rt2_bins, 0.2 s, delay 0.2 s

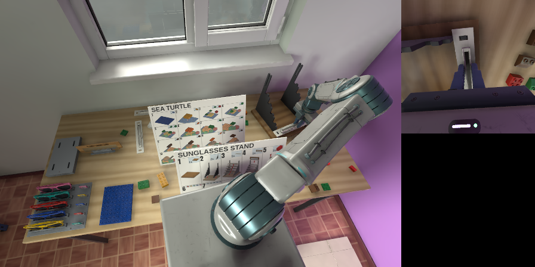R 430 -499 57, -1 -1 -100, -99 -16 1, 13. Base. Head -14 57. Camera -9 132 871, 52 -13 -84, -25 -97 0

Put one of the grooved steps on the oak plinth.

0 129 128 124 128 128 128 255 128 128 128 128 128
